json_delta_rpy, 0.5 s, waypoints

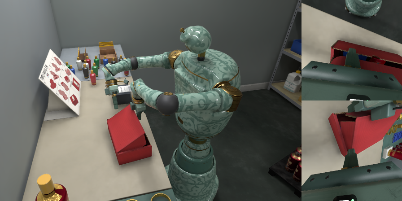R 505 -137 145, 4 56 -83, 4 82 56, 0. L 396 -61 90, 0 -4 -100, 5 100 -4, 0. Base. Camera 731 879 875, -33 -76 -56, -92 39 1

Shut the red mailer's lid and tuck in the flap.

{"right": {"position": {"x": -10.1, "y": 49.9, "z": -4.2}, "rotation": {"roll": 1.3, "pitch": 0.1, "yaw": 0.0}}, "left": {"position": {"x": 1.0, "y": 0.7, "z": -5.4}, "rotation": {"roll": 0.0, "pitch": 0.2, "yaw": 0.0}}, "base": {"forward": 0.1, "left": 0.0, "turn_left": 0.0}}
